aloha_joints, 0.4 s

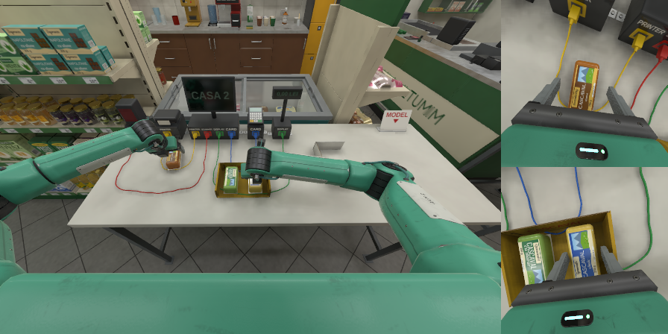R joints 63 23 -81 112 -139 94 82, 543 -21 44, 42 1 -91, 2 -100 0, 63. L joints 68 58 -80 101 -128 68 60, 669 360 58, 47 9 -88, 20 -98 0, 93. Torso joints 670. Base. Head 0 50. Camera 133 1 597, 64 0 -77, 0 -100 0
[1.187, 1.004, -1.391, 1.762, -2.229, 1.189, 1.054, 0.84, 1.093, 0.405, -1.421, 1.956, -2.432, 1.636, 1.436, 0.57, 0.670, 0.000, 0.000, 0.000, 0.000, 0.872]

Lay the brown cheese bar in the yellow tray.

[1.144, 0.993, -1.401, 1.737, -2.264, 1.146, 1.066, 0.60, 1.136, 0.378, -1.383, 1.972, -2.378, 1.697, 1.440, 0.21, 0.670, 0.000, 0.000, 0.000, 0.000, 0.871]
